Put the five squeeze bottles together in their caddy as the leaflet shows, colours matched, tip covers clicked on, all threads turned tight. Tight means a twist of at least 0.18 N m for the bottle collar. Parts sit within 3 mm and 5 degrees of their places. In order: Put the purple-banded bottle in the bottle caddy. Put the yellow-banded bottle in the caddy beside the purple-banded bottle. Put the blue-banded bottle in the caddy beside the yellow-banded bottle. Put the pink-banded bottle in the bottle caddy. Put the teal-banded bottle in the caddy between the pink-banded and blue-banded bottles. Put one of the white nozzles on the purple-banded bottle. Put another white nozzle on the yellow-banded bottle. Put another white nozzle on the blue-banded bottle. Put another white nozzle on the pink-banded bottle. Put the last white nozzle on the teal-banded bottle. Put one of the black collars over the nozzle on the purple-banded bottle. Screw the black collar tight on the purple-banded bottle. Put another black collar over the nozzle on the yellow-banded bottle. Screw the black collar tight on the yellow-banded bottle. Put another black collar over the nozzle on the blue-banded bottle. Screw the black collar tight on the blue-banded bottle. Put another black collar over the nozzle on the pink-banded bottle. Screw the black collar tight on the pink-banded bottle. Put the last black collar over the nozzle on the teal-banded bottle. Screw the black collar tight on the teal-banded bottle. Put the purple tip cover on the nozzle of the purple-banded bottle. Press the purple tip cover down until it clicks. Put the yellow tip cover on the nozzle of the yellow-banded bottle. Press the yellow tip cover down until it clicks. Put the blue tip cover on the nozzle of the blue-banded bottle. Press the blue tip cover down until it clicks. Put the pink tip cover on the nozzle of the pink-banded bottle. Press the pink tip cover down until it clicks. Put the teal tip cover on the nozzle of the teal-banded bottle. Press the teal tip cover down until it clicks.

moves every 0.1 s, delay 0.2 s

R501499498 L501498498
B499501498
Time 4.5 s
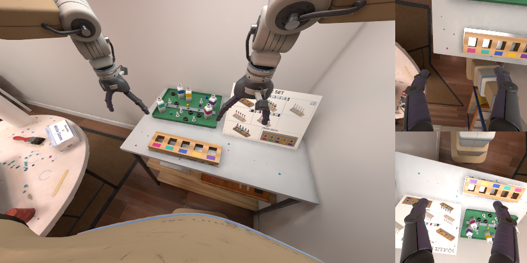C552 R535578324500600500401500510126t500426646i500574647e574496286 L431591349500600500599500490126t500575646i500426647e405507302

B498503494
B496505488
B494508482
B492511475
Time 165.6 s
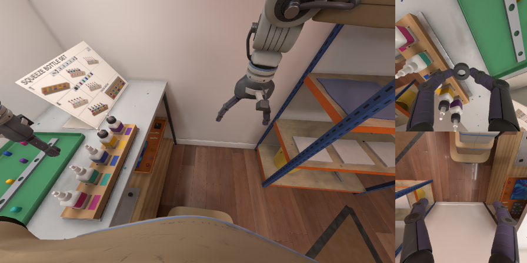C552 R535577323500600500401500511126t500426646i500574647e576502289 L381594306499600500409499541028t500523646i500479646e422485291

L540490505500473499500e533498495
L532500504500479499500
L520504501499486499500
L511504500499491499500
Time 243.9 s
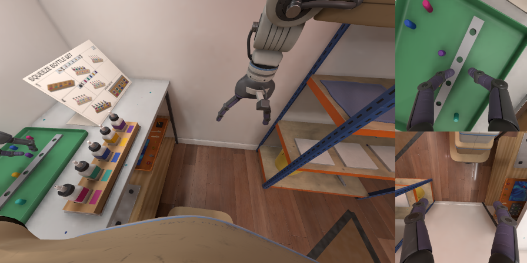C552 R536577323500600500401500511126t500426646i500574647e577501289 L325618316490597521590500543026t500522646i500479646e379521288

L481507504
L488503502502499502500
L494500500
hold
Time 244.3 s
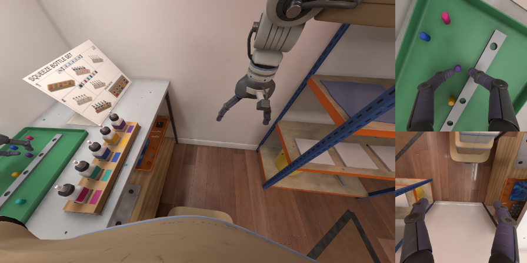C552 R536577323500600500401500510126t500426646i500574647e577501289 L315622319488597523590500544026t500522646i500479646e372530282

L501498499501500500500
hold
hold
hold
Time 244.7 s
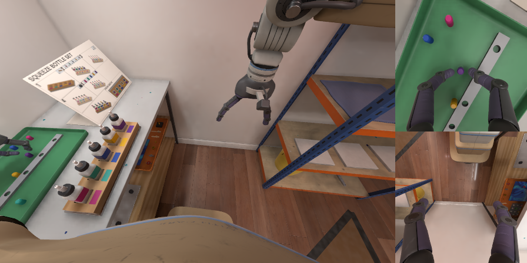C552 R536577323500600500401500511126t500426646i500574647e577501289 L314622319488596524589500545026t500522646i500479646e371531281

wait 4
L503505496
L503513495t500495500i500504500
L502514496
L501510498t500495500i500504500
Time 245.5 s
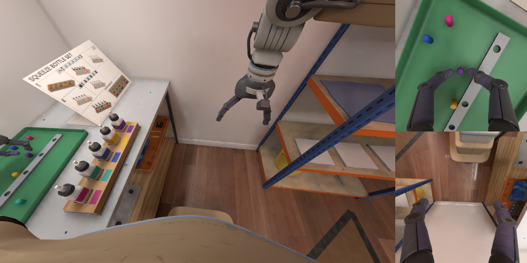C552 R536577323500600500401500511126t500426646i500574647e577501289 L315623319488596525590500545026t500522646i500479646e371532281

L502505498t500495500i500504500
Lt500495500i500504500
Lt500495500i500504500
Lt500498499i500503499
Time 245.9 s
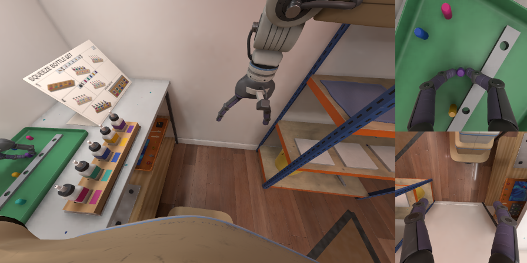C552 R536577323500600500401500510126t500426646i500574647e577501289 L315629318488596525590500545016t500516646i500483646e371536281

L502496498t500495497i500509496
L505486500500501500500t500491495i500515493
L512475502500503500500t500490496i500515494
L530471508499507500500t500490496
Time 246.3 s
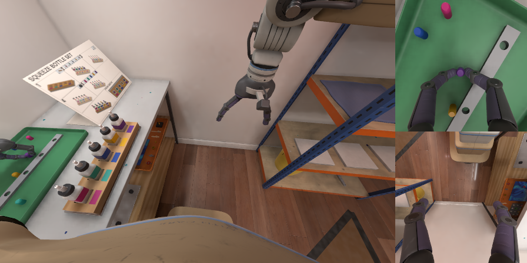C552 R536577323500600500401500511126t500426646i500574647e577501289 L315628318488596524590500544012t500514646i500485646e371534282

L546472514499511500500e532464529
L554475517499513500500
L557476517498514499500
L559476518498514499500
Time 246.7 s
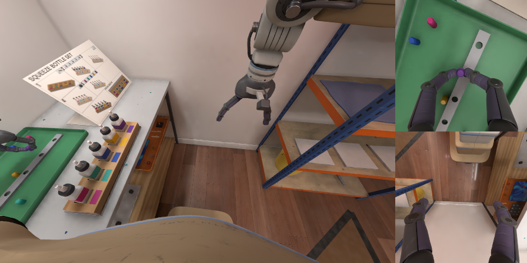C552 R536577323500600500401500511126t500426646i500574647e577501289 L326618322490596525593501536011t500513645i500486646e380522290

L560477518499514499500
L560477518499514499500e543479514
L559477518499514499500e542480509
L558477518499514499500e541483506
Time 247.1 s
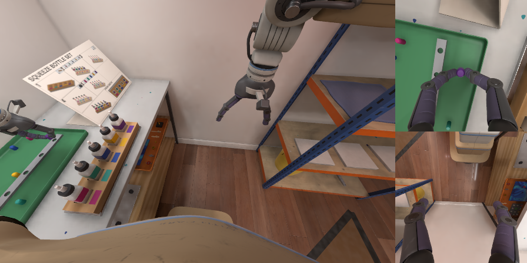C552 R535577323500600500401500511126t500426646i500574647e577501289 L350609330495596526599501516011t500513645i500486646e399511300

L559477519500514499500e541485504
L559477519500515499500e541486501
L557478517500514499500e538488498
L555478517500513499500e535489495
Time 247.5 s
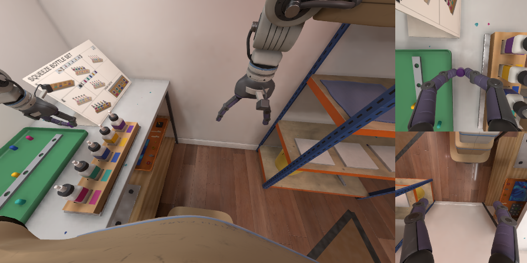C552 R535577323500600500401500511126t500426646i500574647e576501289 L377598340501596526600501493011t500513645i500486646e422500303

L551480516500512499500e530491494
L542484513501510499500
L532489509501508499500
L522494505500506500500
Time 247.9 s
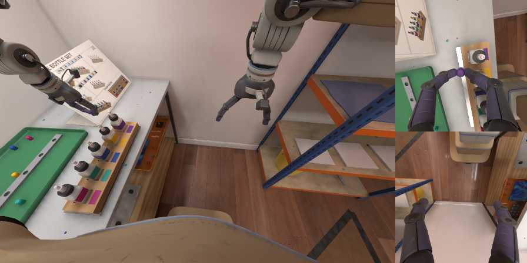C552 R535577323500600500401500511126t500426646i500574647e576501289 L400589348506596526597500474011t500513645i500486646e436496300

L514498503500504500500
L507499501
hold
L501498499
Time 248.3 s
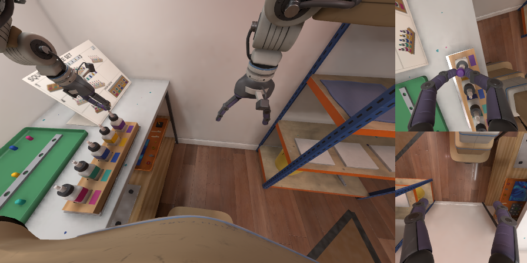C552 R535577323500600500401500511126t500426646i500574647e576501289 L408588350508596525595500468011t500513645i500486646e440496300

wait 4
L500499499
hold
L500499498
hold
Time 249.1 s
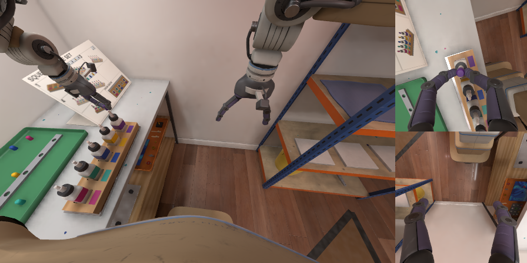C552 R535577323500600500401500511126t500426646i500574647e576501289 L408588351509596525594500467011t500513645i500486646e440496300

hold
hold
L502502498
L502506498
L502509498
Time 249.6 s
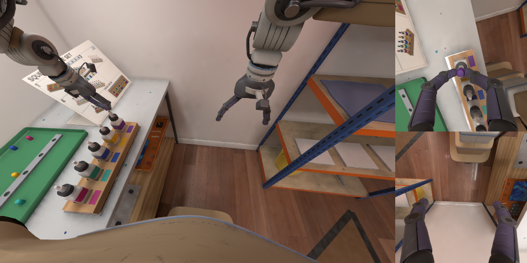C552 R535577323500600500401500511126t500426646i500574647e576501289 L408588350509596526594500467011t500513645i500486646e440496300

L501509498
L501507498501500500500
L501505498
hold
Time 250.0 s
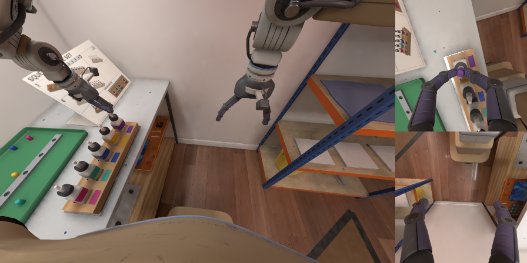C552 R535577323500600500401500511126t500426646i500574647e576501289 L408593350509596526594500467011t500513645i500486646e440499302

hold
Lt500493497i500511496
Lt500498499i500504499
Lt500501500i500499500
Lt500503500i500497500
Lt500503500i500496500
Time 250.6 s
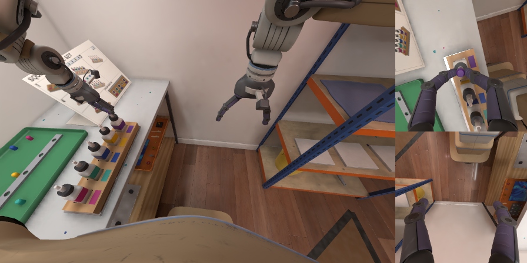C552 R535577323500600500401500511126t500426646i500574647e576501289 L408593350509596526594500467013t500514645i500485646e440499302

hold
Lt500503500i500499500
Lt500503500
L501496499i500499500
L501486499i500499501
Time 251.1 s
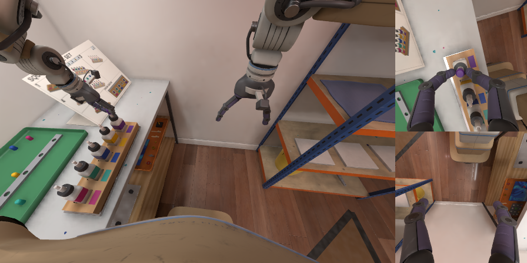C552 R535577323500600500401500510126t500426646i500574647e576501289 L408594350509596526594500467019t500517645i500481646e440499302

L501476499499500500500t500496501i500503501
L501481499493500502500
L501491500486500505500t500496500i500505500
L501497502482500506500t500494500i500506500
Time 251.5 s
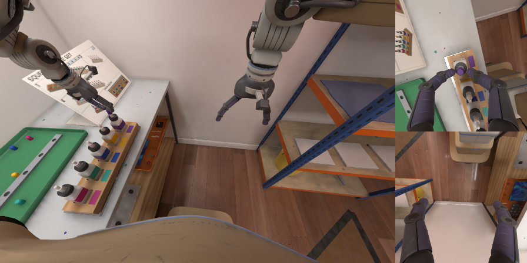C552 R535577323500600500401500511126t500426646i500574647e576501289 L408589350509596526594500467021t500519646i500481647e440497300

L501498502483500506500i500506500
L500500500490500504500t500495500i500505500
L501502498t500495500i500506500
L501504498t500495500i500506500
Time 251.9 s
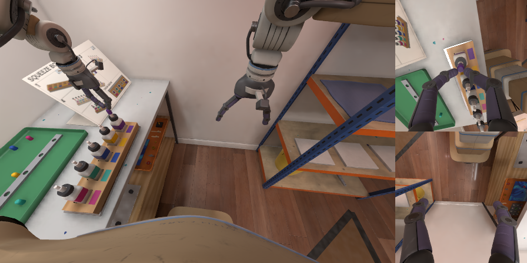C552 R535577323500600500401500511126t500426646i500574647e576501289 L408587351501600501594500467006t500511646i500488647e436500303

L501506498t500495500i500506500
L501508499t500496499i500505498
L502510498t500494497i500510495
L501509498
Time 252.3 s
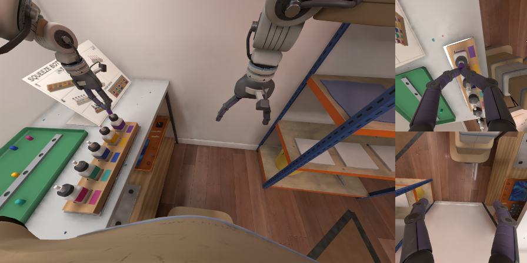C552 R535577323500600500401500511126t500426646i500574647e576501289 L408589351500600500595500467000t500507646i500492647e436501304

Le498503502
Lt500495498
hold
L500506498i500510496
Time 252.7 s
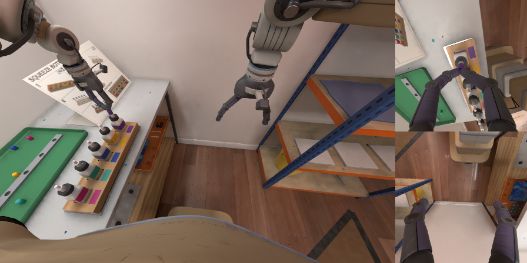C552 R535577323500600500401500510126t500426646i500574647e575501290 L408590351500600501595501467000t500506645i500491647e436502304

L499492497500498500500t500500499i500505498
L494480493501494500500t500509500i500495499
L479485484501485500500t500516501i500487501
L464501474500476500500i500486501
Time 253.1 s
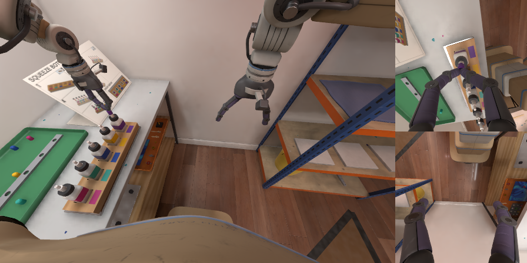C552 R535577323500600500401500511126t500426646i500574647e576501289 L408587350499600501595501470000t500507645i500493646e436499302

L455514471500472500500
L452519471500472500500
L453520471500472500500e468506502
L453520470500472500500e465506500
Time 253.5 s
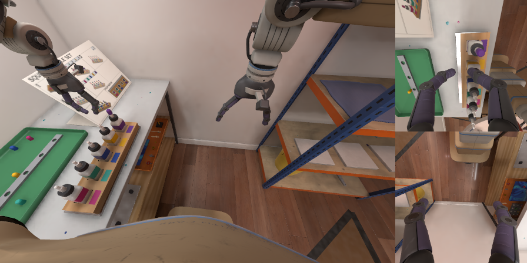C552 R535577323500600500401500511126t500426646i500574647e576501289 L394588342500600501600500499024t500521646i500480647e431498302

L454519470500473500500
L453519470500472500500
L452520470500472501500
L452521469500472501500
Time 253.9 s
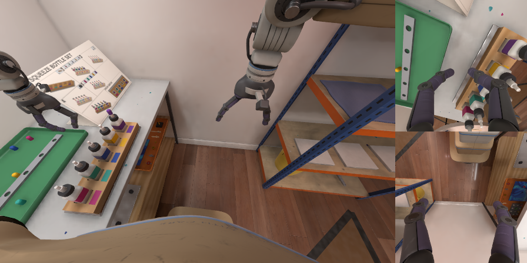C552 R535577323500600500401500511126t500426646i500574647e576501289 L371599328501600501590499544027t500522646i500478647e412502301

L454519471500473501500
L453519470500472500500
L453520470500472500500
L453520471500473501500
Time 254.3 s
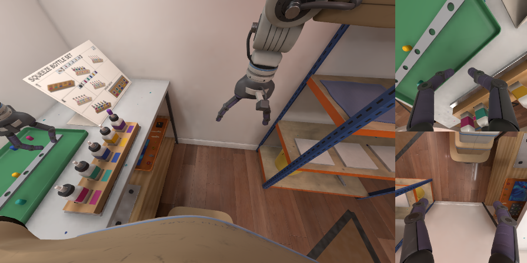C552 R535577323500600500401500511126t500426646i500574647e577501289 L350608315500600500563500577027t500522646i500478647e393509296

L456518472500474501500
L460516474500476501500
L468513479501480501500
L475510484501485501500
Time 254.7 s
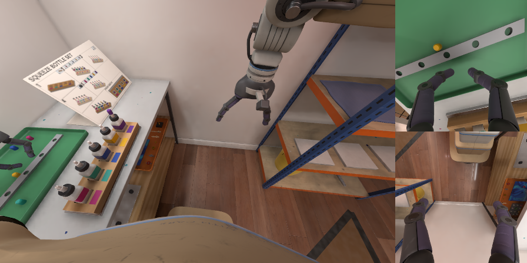C552 R536577323500600500401500510126t500426646i500574647e577501289 L332616305501600500532500595027t500522646i500478647e380517288

L483506489500490501500
L491502493500494501500
L496500496
L499499498501499501500
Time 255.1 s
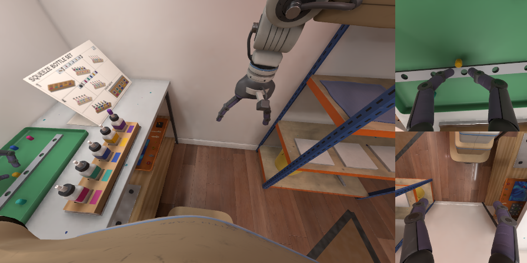C552 R536577323500600500401500510126t500426646i500574647e577502289 L320622297501600500507500600027t500522646i500478647e370525278

hold
hold
hold
hold
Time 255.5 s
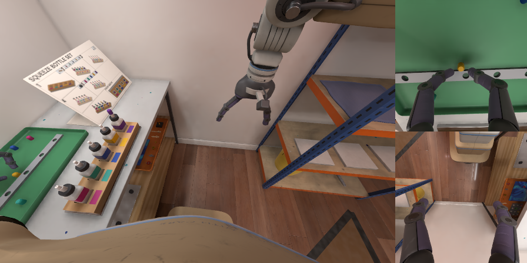C552 R536577323500600500401500511126t500426646i500574647e577502289 L319622297500600500506500600027t500522646i500478647e370526278

hold
L503497499
hold
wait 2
L501506497
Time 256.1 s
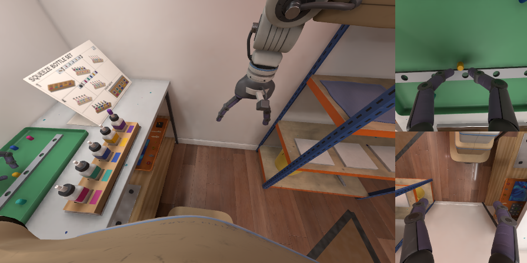C552 R536577323500600500401500510126t500426646i500574647e577502289 L319622297500600501506499600027t500522646i500478647e370525278

L502514497499500499500t500494500i500505500
L502516498
L501511499t500494500i500505500
L502505499t500494500i500506500
